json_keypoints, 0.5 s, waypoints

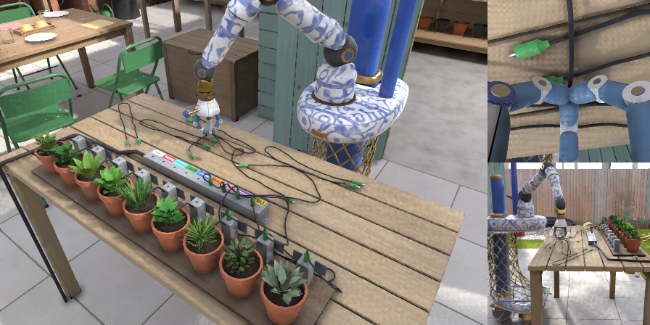R 380 -335 26, 1 0 -100, -67 -74 -1, 1, tips 0 -7 134, 8 5 134, -8 5 134. Base. Camera 1229 480 736, -64 -49 -58, -60 80 -1
{"arm": {"points": [378.4, -335.4, 146.4, 386.8, -327.3, 26.5, 373.0, -342.6, 26.2], "thumb": [0.0, -7.1, 133.8], "index": [7.6, 4.5, 134.1], "middle": [-7.6, 4.7, 133.7]}, "base": [0.0, 0.0, 0.000]}

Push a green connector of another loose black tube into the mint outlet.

{"arm": {"points": [359.1, -328.4, 137.9, 367.2, -321.1, 18.0, 352.0, -334.0, 17.8], "thumb": [0.0, 0.1, 128.4], "index": [-1.9, -1.4, 126.1], "middle": [2.1, -0.8, 126.1]}, "base": [0.0, 0.1, 0.000]}
